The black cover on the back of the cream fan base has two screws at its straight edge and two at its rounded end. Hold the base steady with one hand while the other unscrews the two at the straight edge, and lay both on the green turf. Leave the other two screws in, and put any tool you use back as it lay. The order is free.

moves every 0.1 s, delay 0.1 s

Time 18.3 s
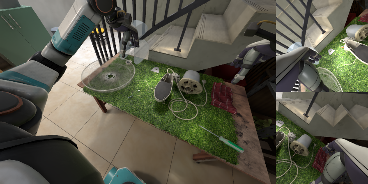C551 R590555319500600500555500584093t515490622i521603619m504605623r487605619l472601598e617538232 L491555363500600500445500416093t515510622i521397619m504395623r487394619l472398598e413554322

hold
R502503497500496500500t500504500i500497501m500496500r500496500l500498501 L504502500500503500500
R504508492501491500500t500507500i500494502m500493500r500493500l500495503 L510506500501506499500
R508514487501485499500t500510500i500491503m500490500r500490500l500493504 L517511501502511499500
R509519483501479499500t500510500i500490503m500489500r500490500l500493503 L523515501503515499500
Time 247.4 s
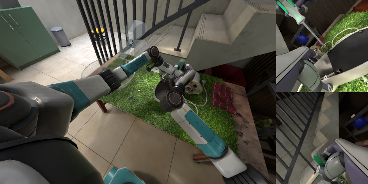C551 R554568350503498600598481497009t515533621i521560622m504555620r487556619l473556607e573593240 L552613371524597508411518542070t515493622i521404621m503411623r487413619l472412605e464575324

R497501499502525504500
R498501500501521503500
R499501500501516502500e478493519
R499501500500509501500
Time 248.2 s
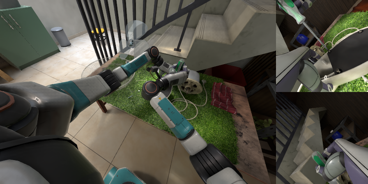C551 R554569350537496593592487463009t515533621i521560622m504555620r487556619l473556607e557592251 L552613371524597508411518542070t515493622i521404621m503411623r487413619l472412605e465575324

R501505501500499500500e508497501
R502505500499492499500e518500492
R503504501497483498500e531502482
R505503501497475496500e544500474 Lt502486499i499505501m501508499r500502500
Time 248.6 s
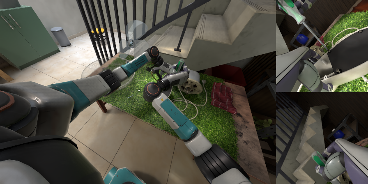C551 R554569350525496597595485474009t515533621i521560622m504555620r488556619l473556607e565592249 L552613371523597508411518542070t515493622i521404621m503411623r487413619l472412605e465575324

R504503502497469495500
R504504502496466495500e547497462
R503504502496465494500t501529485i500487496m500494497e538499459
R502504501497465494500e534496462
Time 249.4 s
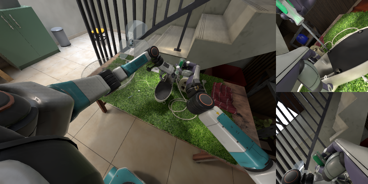C551 R552568352435506576572472563009t516533621i522560622m504555620r488555619l473556607e598582227 L552613371523597508411518542070t515493622i520404621m504411623r487413619l472412605e464575324

R502503501497471495500
R502503501497474495500
R501504501497476496500
R501504501497477496500e499490517
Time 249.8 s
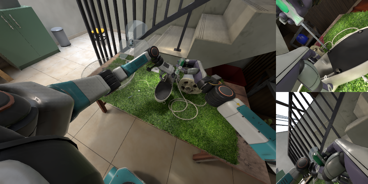C551 R552569352412513546541472587009t517533621i522560622m504555620r488555619l473556607e602575230 L552613371523597508411518542071t515493622i520404621m504411623r487413619l472412605e464575324

R501504501498477496500
R500504501498476496500
R500504502498475495500
R499505502498473495500
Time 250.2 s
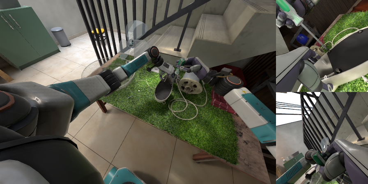C551 R551569352403518518513472595009t517533621i522560622m504555620r488555619l473556607e601571238 L552613371523597509411518542071t515493622i520404621m504411623r487413619l472412605e465575324

R499505501497472495500
R499505501498475495500
R500504500499480496500
R500502498499488497500
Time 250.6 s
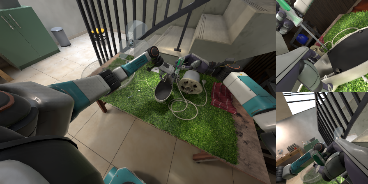C551 R551569352405524482476475594009t517533621i522560622m504555620r488555618l473556607e593561257 L552613371523597509411518542071t515493622i520404621m504411623r487413619l472412605e465575324

R501500497499496499500t498529485m501494498
R502500497500505500500
R502500497501512501500
R502501496502518503500
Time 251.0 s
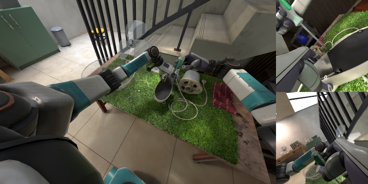C551 R551569351404524484479476595009t516533621i522560622m505555621r488555619l473556607e593560256 L552613371523597508411518542070t515493622i520404621m504411623r487413619l472412605e464575324

R502501496502522504500
R502500496502523503500
R502500496502522503500
R502500496502520503500
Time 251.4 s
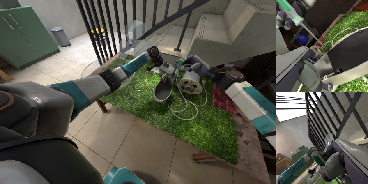C551 R551568351403519517512474596009t516533621i522560622m505555621r488556619l473556607e601569240 L552613371523597508411518542070t515493622i520404621m504411623r487413619l472412605e464575324

R501500496502519503500
R500500496502519503500
R500500496502518503500
R501500497502518503500
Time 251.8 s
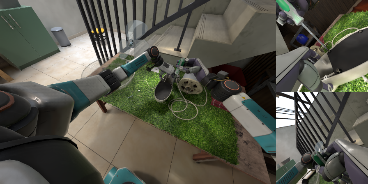C551 R552568351411514544539473588009t516533621i522560622m505555621r488556619l473556607e603573230 L552613371523597508411518542070t515493622i520404621m504411623r487413619l472412605e464575324

R500500497502519502500
R499500497502521502500
R499499498502523503500e494511496
R499500498503524504500t500529486r501496498e488515500
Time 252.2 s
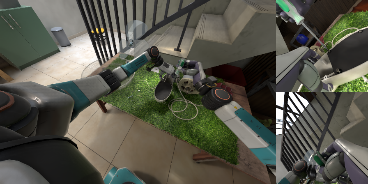C551 R552568351428509569565473571009t515533621i522560622m505555621r488556619l473556607e602577227 L552613371524597508411518542071t515493622i520404621m504411623r487413619l472412605e464575324

R499500497503526504500
R499500497502527504500
R499500498502528504500
R499500498502529504500e459526517
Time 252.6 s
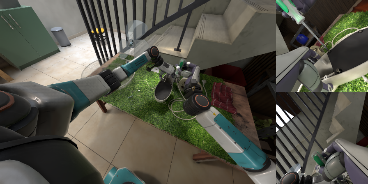C551 R553568351460503592589476539009t515533621i522560622m505555621r488556619l473556607e590588229 L552613371524597508411518542070t515493622i520404621m504411623r487414619l472412605e464575324

R498500498502530504500 Lt500486499i501505501r500501500
R497500498502530504500
R497500499502529504500e451512526
R498500499502527504500
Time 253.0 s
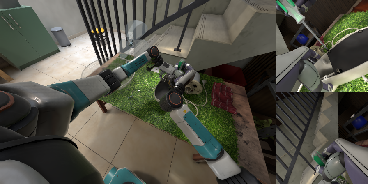C551 R553568350498499600598481502009t515533621i522560622m505555621r488556619l473556607e575595236 L552613371524597508411518542070t515493622i521404621m504411623r487413619l472412605e464575324

R498500499502525503500
R498501499501521503500e471494524
R498501500501516502500e485489523
R499501500500509501500
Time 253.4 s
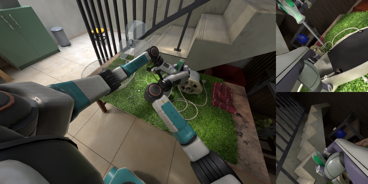C551 R554568350532497595594486468009t516533621i522560622m505555621r488556618l473556607e558595247 L552613371524597508411518542070t515493622i521404621m504411623r487413619l472412605e465575324

R500500500
hold
hold
R500503500e504498501
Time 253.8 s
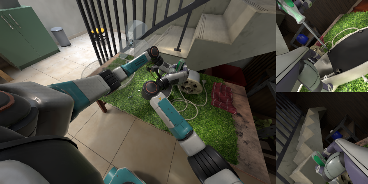C551 R554568350537497593592487463009t516533621i522560622m505555621r488556618l473556607e556593250 L552613371524597508411518542070t515493622i521404621m504411623r487413619l472412605e464575324

R500505500500499499500e508497500
R501505500499492498500e518500492
R503504501497483497500e530502482
R504503501496475496500t501529485m500493496r500497499e544501474
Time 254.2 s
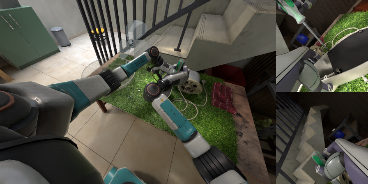C551 R554569350529496596595485471009t516533621i522560622m505555621r488556618l473556607e560593250 L552613371524597508411518542070t515493622i521404621m504411623r487413619l472412605e465575324

R503503501497470495500e553495470
R503504502497467495500e551493466
R503504502496465495500e542495462
R503503502496465494500e539490465
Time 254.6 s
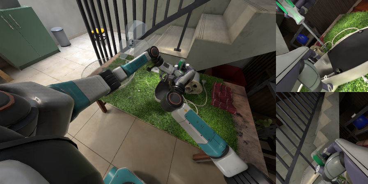C551 R553569351485499599597478514009t517533621i522560622m505555620r488555618l473556607e579591238 L552613371523597508411518542070t515493622i521404621m504411623r487413619l472412605e465575324

R502503502497465494500 Lt502486499
R502503502497466494500
R502503501497467495500
R502503502497469495500
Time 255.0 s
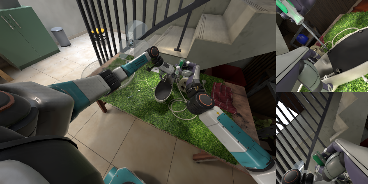C551 R552569352440506580576472559009t517533621i522560622m505555620r488555618l473556607e595584227 L552613371524597508411518542070t515493622i521404621m504411623r487413619l472412605e465575324

R502503502497472495500
R502504502497474496500
R501504502497476496500
R500504502497477496500e498493517
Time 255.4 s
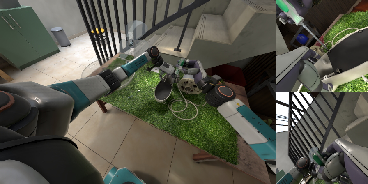C551 R552569352414512550545471585009t517533621i522560622m505555620r488555618l473556607e602576229 L552613371523597508411518542070t515493622i521404621m504411623r487413619l472412605e465575324

R500504501497477496500e494493521
R500505502498476495500e493489527
R500505502498475495500
R499505502497473495500t499529486
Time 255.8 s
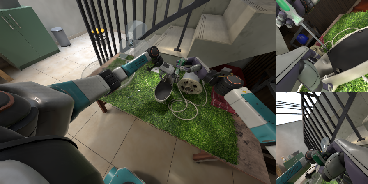C551 R551569352403519517512472595009t517533621i522560622m505555620r488555618l473556607e600572238 L552613371523597509411518542070t515493622i521404621m504411623r487413619l472412605e465575324

R499505502497473495500
R499505502498476496500
R499504501498480496500
R499502499499488497500
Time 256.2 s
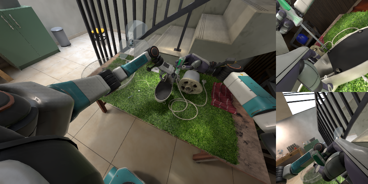C551 R551569351405524479473476593009t517533621i522560622m505555620r488555618l473556607e590559260 L552613371523597509411518542070t515493622i521404621m504411623r487413619l472412605e464575324

R499500498
R501501498500505500500
R501501498501513502500
R502501497502519503500
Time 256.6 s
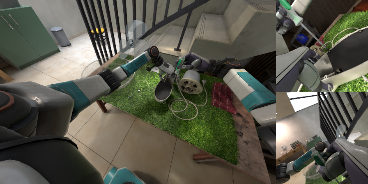C551 R551568351404524484478476595009t516533621i522560622m505555620r488555618l473556607e593561256 L552613371523597508411518542070t515493622i521404621m504411623r487413619l472412605e464575324

R502501497502522503500
R501501496502523503500
R501501496502522503500
R501501497502521503500
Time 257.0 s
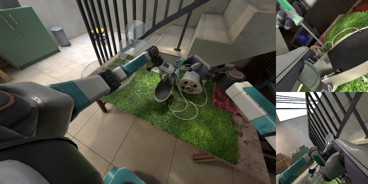C551 R551568351403519516511473596009t516533621i522560622m505555620r488556619l473556607e601569239 L552613371523597508411518542070t515493622i521404621m504411623r487413619l472412605e464575324

R501501497502520503500
R500501497502519503500
R500500497502518503500
R500500497502519503500
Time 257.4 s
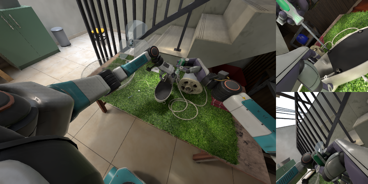C551 R552568351410515541536472589009t516533621i522560622m505555620r488556619l473556607e602573232 L552613371523597508411518542070t515493622i521404621m504411623r487413619l472412605e464575324

R500500497502520503500
R499500497502521503500
R499500498502522503500e496506497
R499500498502524503500
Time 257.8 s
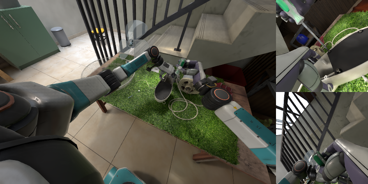C551 R552568351426509566562472573009t516533621i522560622m505555620r488556619l473556607e603576227 L552613371524597508411518542070t515493622i521404621m504411623r487413619l472412605e464575324

R499500497502526503500
R499501497502527504500e474524508
R499501498503528504500
R498500498503529504500e460526517 Lt501486499i499505501m500508499r501502500
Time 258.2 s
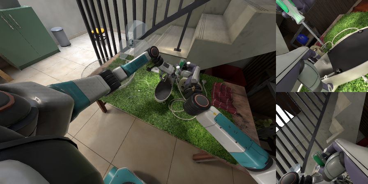C551 R553568351461503592589475539009t516533621i522560622m505555620r488556619l473556607e592586230 L552613371524597508411518542070t515493622i521404621m504411623r487413619l472412605e464575324

R497500498502530504500
R498500498502530504500
R498500499502529504500e452514526
R498500499502527504500
